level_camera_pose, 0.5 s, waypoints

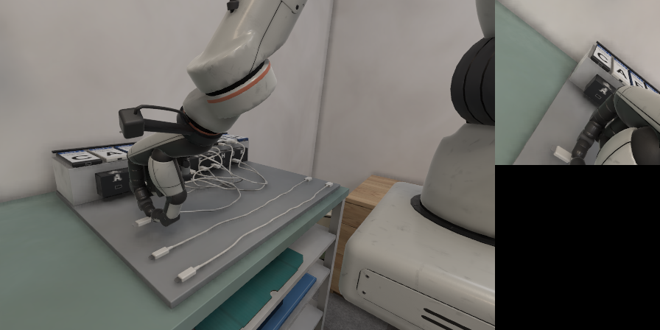R -153 214 384, -8 99 8, -76 -11 64, 0, tips 24 57 155, 27 75 157, 9 65 88, -14 62 80, -31 59 72. Base. Camera 254, 1 27 96, 100 -5 0
R462554346492599508424489564000t500500500i500500500m500500500r500500500l500500500 B500500500

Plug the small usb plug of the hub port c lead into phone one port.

R460553347497599510447490584000t502515492i503486492m500500499r500500499
